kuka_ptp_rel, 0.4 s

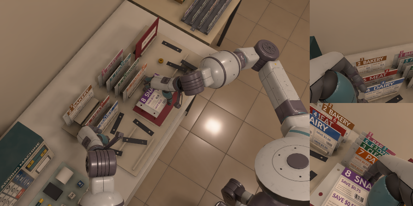R joints 115 43 -68 121 54 -91 64, 720 -73 80, 2 0 -100, 99 13 2, 106, tips 21 -4 154, 30 123 155, 6 123 154. L joints 119 66 -60 112 83 -75 65, 740 261 210, -1 -46 -89, -99 -15 9, 16, tips 21 -40 153, 30 -76 155, 6 -76 155. Torso joints 282. Base. Camera 413 494 1386, 20 -37 -91, -76 -64 9

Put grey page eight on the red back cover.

R: PTP_REL {A1 -0.22, A2 0.32, A3 0.05, A4 0.69, A5 -0.09, A6 -0.13, A7 0.31}
R: GRIP(91.0)
L: GRIP(15.6)
